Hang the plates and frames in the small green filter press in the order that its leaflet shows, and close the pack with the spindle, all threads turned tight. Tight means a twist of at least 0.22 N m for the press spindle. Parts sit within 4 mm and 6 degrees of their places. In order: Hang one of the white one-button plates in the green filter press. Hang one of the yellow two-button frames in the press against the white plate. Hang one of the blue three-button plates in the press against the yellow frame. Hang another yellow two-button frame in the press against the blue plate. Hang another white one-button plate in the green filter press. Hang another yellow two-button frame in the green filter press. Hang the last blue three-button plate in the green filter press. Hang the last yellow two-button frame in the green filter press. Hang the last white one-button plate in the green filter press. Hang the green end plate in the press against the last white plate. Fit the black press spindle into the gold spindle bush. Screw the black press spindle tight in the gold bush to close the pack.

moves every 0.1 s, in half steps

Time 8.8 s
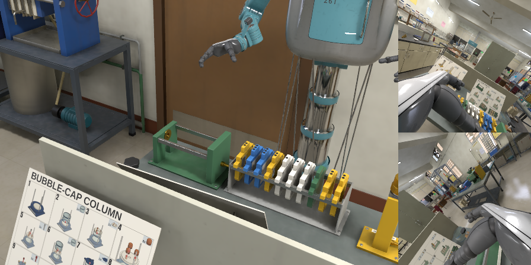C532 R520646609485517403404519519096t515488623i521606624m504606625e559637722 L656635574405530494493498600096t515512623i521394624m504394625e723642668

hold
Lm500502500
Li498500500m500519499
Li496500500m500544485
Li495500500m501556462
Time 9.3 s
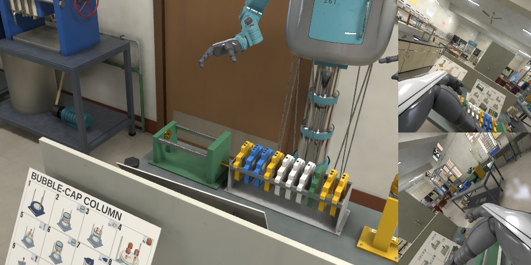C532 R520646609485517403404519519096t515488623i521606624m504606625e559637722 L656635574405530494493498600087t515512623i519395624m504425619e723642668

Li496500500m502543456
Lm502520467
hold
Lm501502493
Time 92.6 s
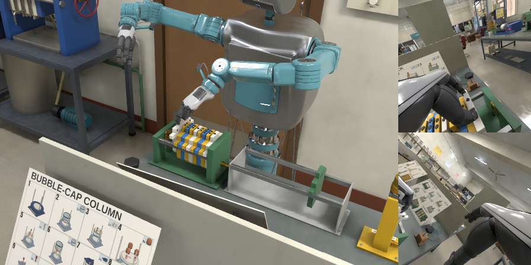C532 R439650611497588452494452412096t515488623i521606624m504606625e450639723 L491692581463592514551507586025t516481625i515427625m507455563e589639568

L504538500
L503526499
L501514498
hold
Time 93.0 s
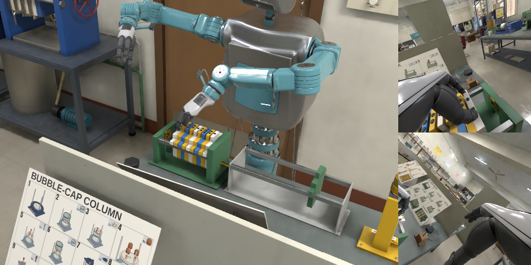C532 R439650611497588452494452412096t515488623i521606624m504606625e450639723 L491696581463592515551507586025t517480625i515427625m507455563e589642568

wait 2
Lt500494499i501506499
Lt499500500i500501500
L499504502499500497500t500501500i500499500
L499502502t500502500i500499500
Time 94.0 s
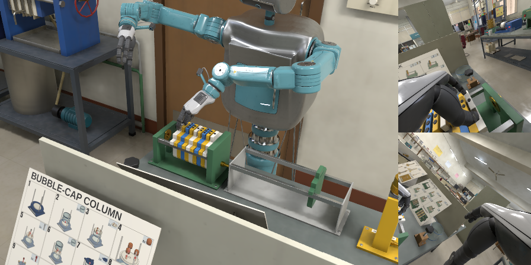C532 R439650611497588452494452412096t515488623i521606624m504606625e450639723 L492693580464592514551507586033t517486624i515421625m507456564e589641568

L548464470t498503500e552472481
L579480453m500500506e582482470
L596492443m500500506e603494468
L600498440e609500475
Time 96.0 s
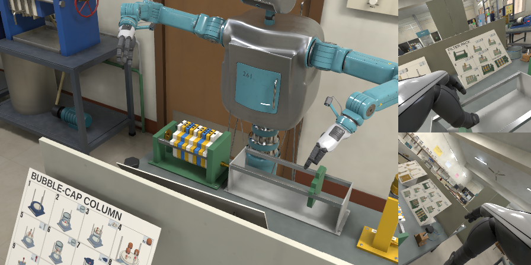C532 R439650611497588452494452412096t515488623i521606624m504606625e450639723 L593691521463592514550507586035t515488624i515419625m507456574e677648583

L556530465
L527540483
L509528495
hold
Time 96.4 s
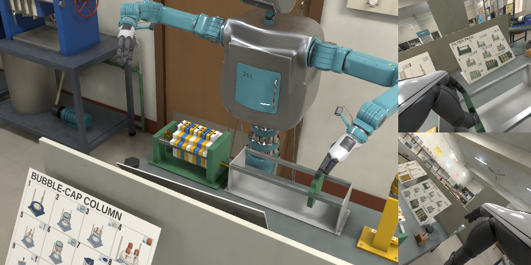C532 R439650611497588452494452412096t515488623i521606624m504606625e450639723 L599696518463592514550507586035t516487624i515419625m507456574e679649584

hold
Lt499500500
L500504500t498497500i500503500
Lt498495500i500505500
L500504500500500500500t499495500i500505500
Li500505500
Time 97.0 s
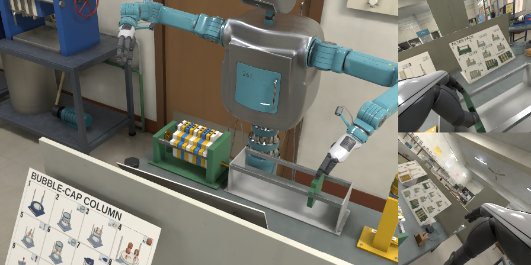C532 R439650611497588452494452412096t515488623i521606624m504606625e450639723 L599696518463592514550507586031t516485625i515423625m507456574e679649584

Lt499496500i500501500
Lt498496500
Lt498495500
hold
Lt498495500
Lt499495500
Lt499495500
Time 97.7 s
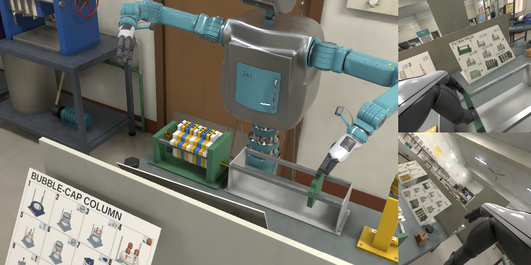C532 R439650611497588452494452412096t515488623i521606624m504606625e450639723 L599696518463592514550507586025t517480625i515424625m507456574e679649584

Lt499499500
Lt499495499i501506499
Lt499491498i501511499m500500497
L500500500t499487497i501513498
L498478499m500500497
L498450499t499490498i501511498m500500497
L498414499t501491498i501510498m500500497
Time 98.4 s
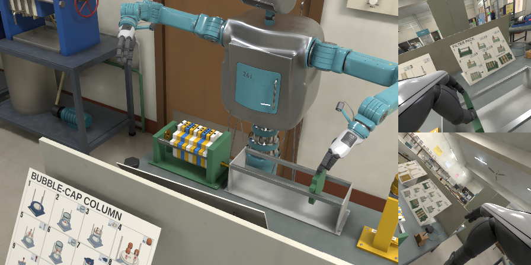C532 R439650610497588452494452412096t515488623i521606624m504606625e450639723 L599690518464592514550506586023t514479624i515425625m507456570e679649584

L499390502t502490498i502511498m500500497
L491380507t503488498i502512498m500500497
L477386512t503487497m500500497
Re502500501 L457402525m500500497e477468482
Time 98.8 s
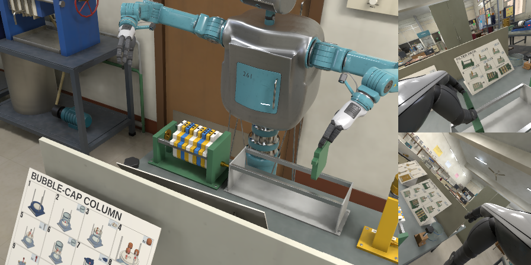C532 R439650611497588452494452412096t515488623i521606624m504606625e450639723 L596666520463592514550507586024t516479624i515425625m507456566e677645582

L437420536m500500497e472464479
L420446549t501487498m500499498e470466478
L409470555
L404486557
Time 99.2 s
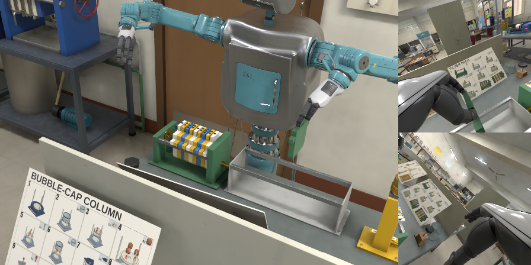C532 R439650611497588452494452412096t515488623i521606624m504606625e450639723 L578656530464592514550507586024t515479624i515425625m507455563e670638578

L403496558
L403498558
L403496558e440466472
L403496558e437462475
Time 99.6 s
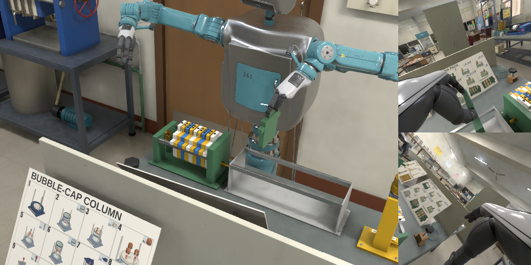C532 R439650611497588452494452412096t515488623i521606624m504606625e450639723 L557657542464592514550507586024t515479625i515425625m507455563e659632571

L403496558t503487497m500500499e425460477
L403498558e420464479
L405498559e416466483
L405498559e409466489
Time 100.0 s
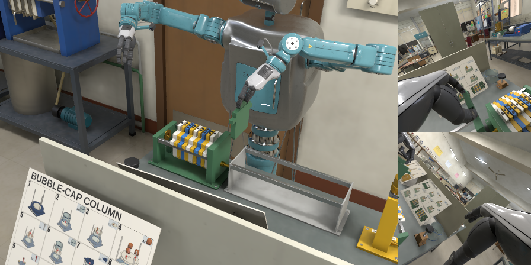C532 R439650611497588452494452412096t515488623i521606624m504606625e450639723 L536657555464592514550507586024t517479624i515425625m507455562e642624567

L403496558e407468495
L404496557e402474499
L404498557e399478507
L403498558e400480514
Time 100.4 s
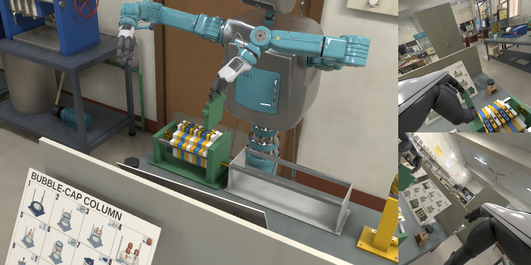C532 R439650611497588452494452412096t515488623i521606624m504606625e450639723 L515657567464592514550506586024t517479624i515425625m507455562e620618566

L405498559e397482523
L405494559e400486529
L406498557e400492535
L410514553e405500538
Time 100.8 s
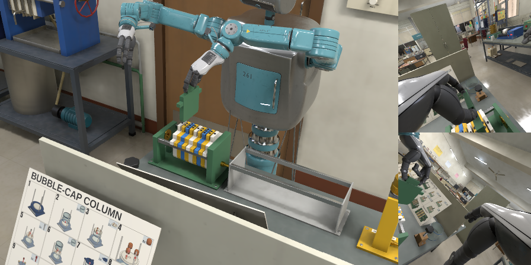C532 R439650611497588452494452412096t515488623i521606624m504606625e450639723 L495657579464592514550507586024t517479624i515425625m507455562e598615572

L421530547
L452540531
L479540513
L497526501
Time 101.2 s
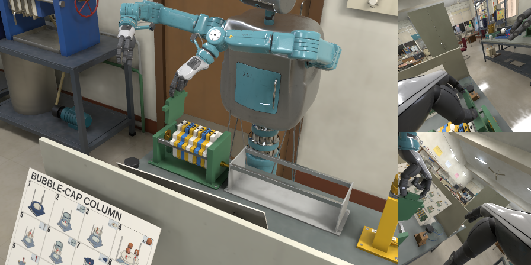C532 R439650611497588452494452412096t515488623i521606624m504606625e450639723 L485665584464592514550507586024t517479624i515425625m507455562e586619577

hold
hold
hold
L503522499
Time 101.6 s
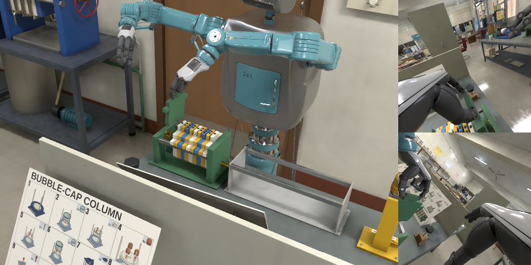C532 R439650611497588452494452412096t515488623i521606624m504606625e450639723 L485666584463592514550507586024t517479624i515425625m507455562e585619576

L503550497
L506580496e497532488
Re498506499 L509596495e495540487
L508596497e493548486
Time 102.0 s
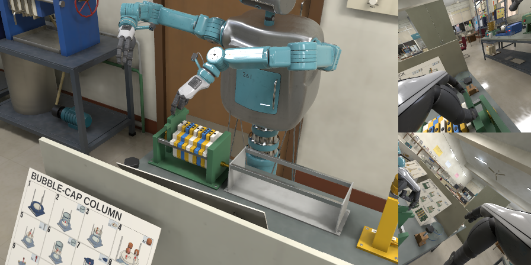C532 R439650611497588452494452412096t515488623i521606624m504606625e450640723 L486684583463592514550507586024t517479624i515425625m507455562e585626574

L508582497e494544489
L507560499e494534493
L504538500e497518497
L503516499
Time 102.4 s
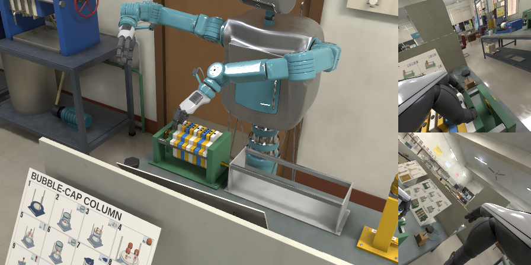C532 R439650611497588452494452412096t515488623i521606624m504606625e450639723 L487696583463592514550507586024t517479624i515425625m507455562e583634572

L502504501
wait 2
L500504500t500491499i500509499
Lt500497500i500503500
L500502500499500497500t500501500i500499500
Lt500501500i500499500
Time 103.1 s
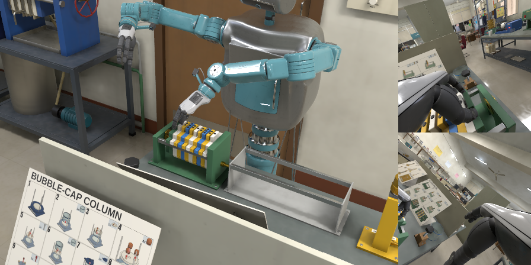C532 R439650611497588452494452412096t515488623i521606624m504606625e450640723 L488696583464592514550507586025t518479624i515423626m507455562e583634572

Lt500502500i500498500
L500498500t499503500i500498500
L500480500499500497500t499508500i500495500m500500502
L503456499t498513500i500491500m500501506
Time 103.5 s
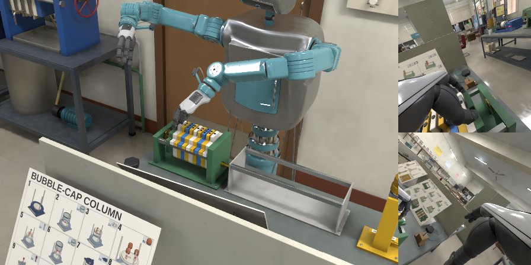C532 R439650611497588452494452412096t515488623i521606624m504606625e450640723 L488696583465593514550507586028t518481624i515421626m507455562e583633573

L518432493t498510500i500494500m500502507
Re500500500 L540422482499500502500m500501507e550450489
L565434471497500503500m499500506e571454481
L583454464497500503500e591472471
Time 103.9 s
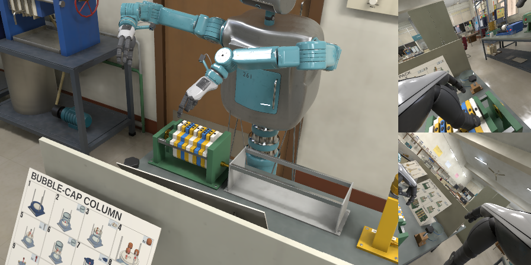C532 R439650611497588452494452412096t515488623i521606624m504606625e450640723 L496680580464592512550509586041t516492624i515415626m507457571e593624570

L594468460497500503500m500500503e601482472
L597474457e605486478
L596476459497500501500m500500501e607494483
L596474459495500502500e611498491
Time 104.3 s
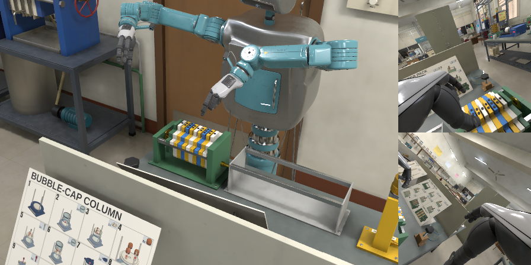C532 R439650611497588452494452412096t515488623i521606624m504606625e450639723 L516674571462592510550512586042t515492624i515415626m506457574e616621565

L596476459e614500499
L596476459497500501500
L594474458497500501500
L590478463497500501500
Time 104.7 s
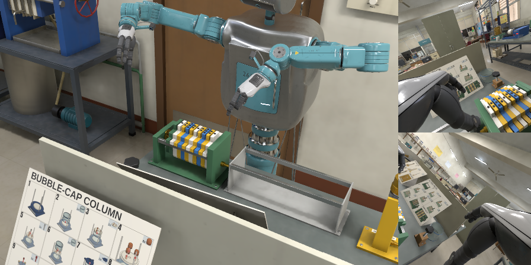C532 R439650611497588452494452412096t515488623i521606624m504606625e450639723 L536668562460591507550515585042t515492624i515415626m506457574e640623566

L570482469497500501500
L546488479497500501500
L522492490e524502510
L508498497e508496506
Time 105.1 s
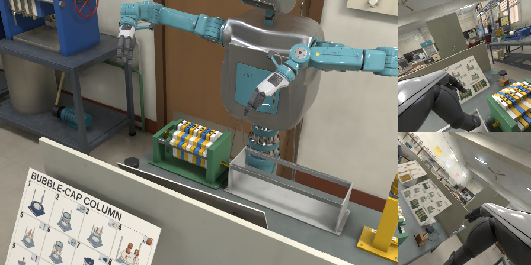C532 R439650611497588452494452412096t515488623i521606624m504606625e450639723 L547665558459591505550517585042t515492624i515415626m506457574e653626570

hold
hold
hold
B501494504
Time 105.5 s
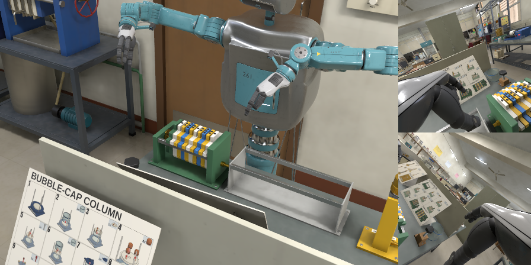C532 R439650611497588452494452412096t515488623i521606624m504606625e450640723 L548666558459591505550517585042t515492624i515415626m506457574e653626570

B502483511
B503470518
B504459525
B505450531
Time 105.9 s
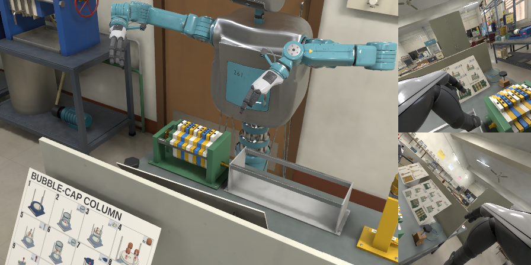C532 R431650608500588452500452412096t515488623i521606624m504606625e437640721 L543666562459591503544517588042t515492624i515415626m506457574e648626579

B507444535
B508440537
B508438539
B507438539
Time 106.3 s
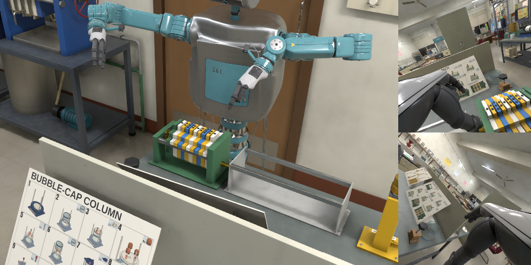C532 R418650603505588452509452413096t515488623i521606624m504606625e410640715 L533666568459591498535517592042t515492624i515415626m506457574e635626598

B507441536
B506447533
B505455529
B504464523
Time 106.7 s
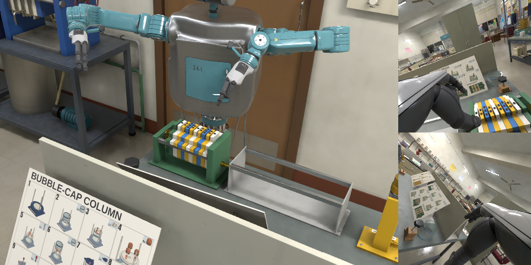C532 R405650596510588453518452414096t515488623i521606624m504606625e386640707 L523666574459591494525517595042t515492624i515415626m506457574e622626614

B503475515
B502487508
L503500499
hold
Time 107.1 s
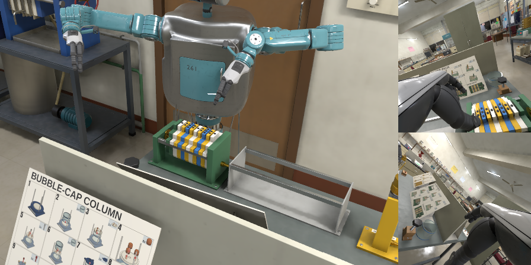C532 R402650594511588453520452415096t515488623i521606624m504606625e378640704 L521666575460591493522517596042t515492624i515415626m506457574e618626619

hold
hold
hold
hold
hold
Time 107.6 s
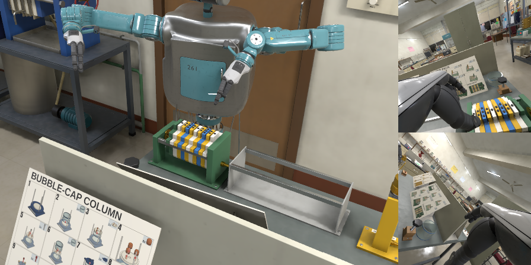C532 R402650594511588453520452415096t515488623i521606624m504606625e379640704 L521665575459591493522517596042t515492624i515415626m506457574e618626618

R514506488504498502500t500505501i500495501m500494500
R531512474507496503500t500511501i500489501m500489500
R553520453513494506500i500488501m500488500
R569526440517492505500t500511500i500490500m500489500
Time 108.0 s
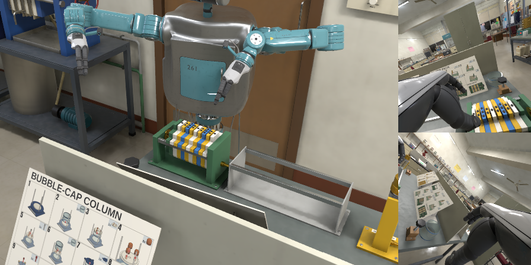C532 R408652589510590458524457413084t515497624i521595626m504597625e379636697 L521665576460591493522517596042t515492624i515415626m506457574e618626618

R579532432521490507500t500511501i500494501m500497500
R583532429521490507500t500502500i500499500m500499500e537456394
R585532428520490509500t500506500i500497500m500498500e548458394
R585532430520490509500t501517499i500489500m500493500e557468394
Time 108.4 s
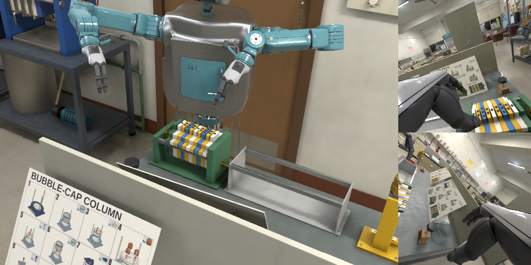C532 R425659575508596474532473409072t515504625i521590626m504592625e387627675 L521665575460591493522517596042t515492624i515415626m506457574e618626618

R585534430521490507500t499500500i500501500m500499500e565482393
R583534429521492507500t500495500i500502500m500499500e575490395
R578544431518492508500e580504399
R570552434517492507500
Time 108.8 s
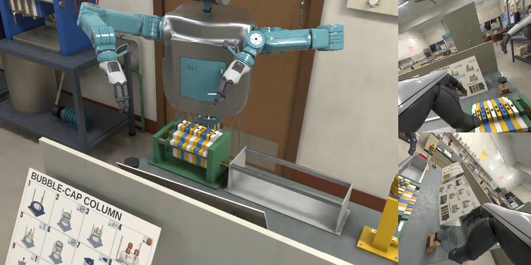C532 R443667560504599490540489409069t515506625i521589626m504590625e403625653 L521665575460591493522517596042t515492624i515415626m506457574e618626618

R553566442513492506500
R538574447511494505500
R523580457507496503500
R512584468
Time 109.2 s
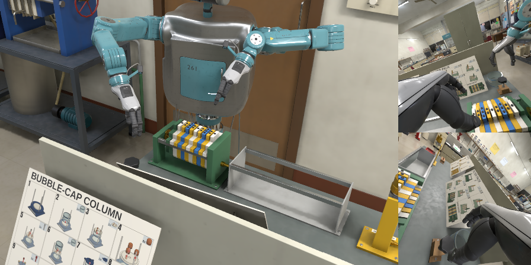C532 R452683549501600500544500410070t515504625i521589626m504589625e417635639 L521666575460591493522517596042t515492624i515415626m506457574e618626618

R499586476e523544477
R493582480500500500500e520544483
R491564485
R494546489
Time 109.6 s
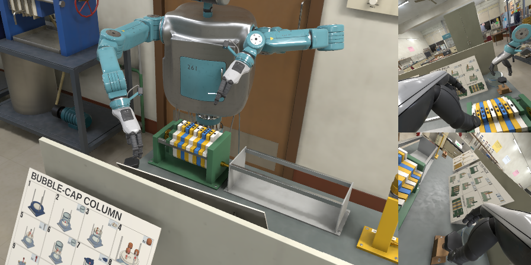C532 R451700545501600501545500410070t515504625i521589626m504589625e422644635 L521666575460591493522517596042t515492624i515415626m506457574e618626618

R496520494
R500506500
hold
hold
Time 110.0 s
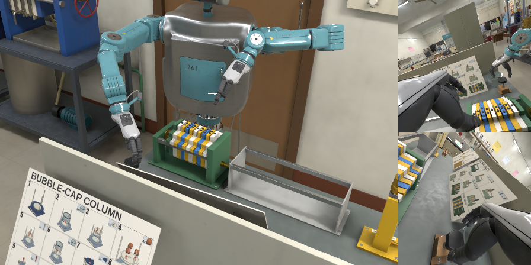C532 R451702544500600500545500410070t515504625i521589626m504589625e423646634 L521665575459591493522517596042t515492624i515415626m506457574e618626618

hold
R500500500
hold
R497500501
hold
R500500500
hold
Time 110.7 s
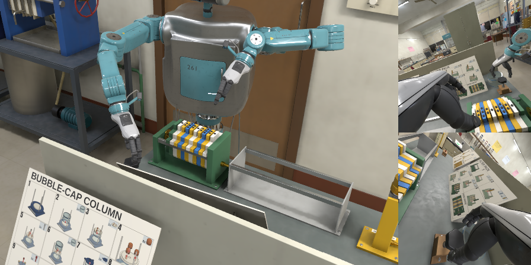C532 R450702545500600500545500410070t515504625i521589626m504589625e422646635 L521665575459591493522517596042t515492624i515415626m506457574e618626618

hold
R498518499500496500500t500505500i500497500m500494500
R498536499499494502500t500511500i500491500m500489500
R499544497500492500500t500511500i500490500m500488500
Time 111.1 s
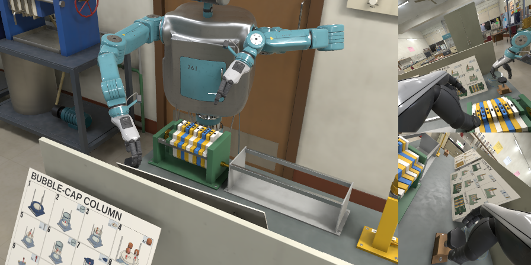C532 R450706544500600500547500412062t515508625i521586626m504584625e423649634 L521665575459591493522517596042t515492624i515415626m506457574e618626618

R499538497500492500500t500511500i500490500m500488500
R500522500t500510500i500489500m500490500
R500506500t500501500i500494500m500500499
Rt500497500m500501500
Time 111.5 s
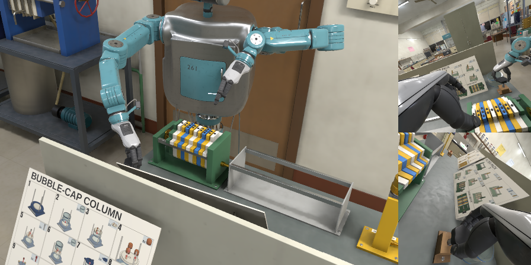C532 R450711544500600500550500413045t516515625i521575626m504576626e424653634 L521665575459591493522517596042t515492624i515415626m506457574e618626618

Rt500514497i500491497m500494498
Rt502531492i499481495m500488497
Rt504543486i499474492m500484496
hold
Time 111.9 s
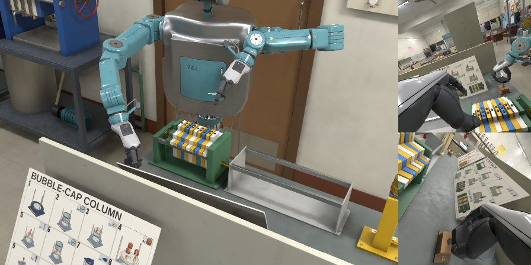C532 R450711544500600500550500413042t515517624i521573625m503575625e424653634 L521665575459591493522517596042t515492624i515415626m506457574e618626618

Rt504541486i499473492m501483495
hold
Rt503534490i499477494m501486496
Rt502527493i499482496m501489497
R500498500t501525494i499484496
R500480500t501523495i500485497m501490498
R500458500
